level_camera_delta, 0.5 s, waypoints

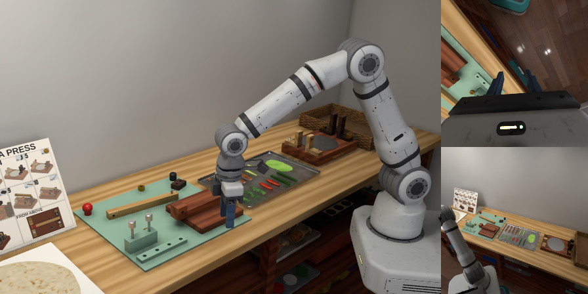R 44 688 1122, 0 100 0, 25 0 -97, 46. Base. Camera 890, 2 40 92, 100 -4 0

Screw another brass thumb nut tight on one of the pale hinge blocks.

R500500502500500500500 B559499314
